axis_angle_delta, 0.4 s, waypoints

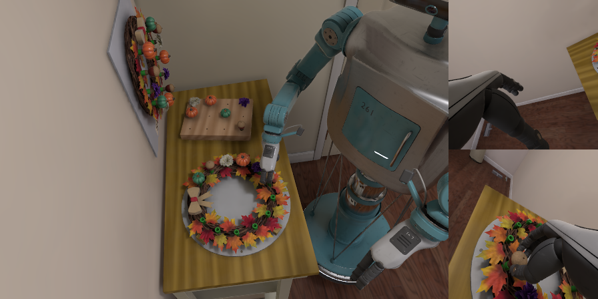R 353 -178 95, 0 0 -100, 83 56 0, 25, tips 16 27 124, 22 66 125, 4 67 125. L 420 250 357, 0 0 -100, -100 0 0, 96, tips 15 12 123, 21 -106 124, 4 -106 125. Base. Camera 743 291 1046, -27 -55 -79, -83 55 -10

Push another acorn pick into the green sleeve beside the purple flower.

right position: 0.0 0.0 0.6; rotation: -0.41 0.91 -0.01 0.3; gripper: 1.0; thumb: 0.2 2.8 -1.0; index: -0.1 -1.8 -0.6; middle: 0.1 -1.0 -0.4
left position: 0.1 -0.1 0.0
base: 0.0 0.0 0.0
